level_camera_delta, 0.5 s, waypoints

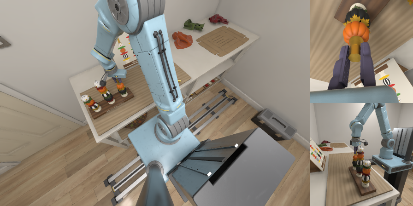R -240 510 422, 0 100 0, -99 0 11, 17. Camera 702, 0 89 46, 100 0 0

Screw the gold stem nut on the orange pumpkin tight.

R499501491500410500515
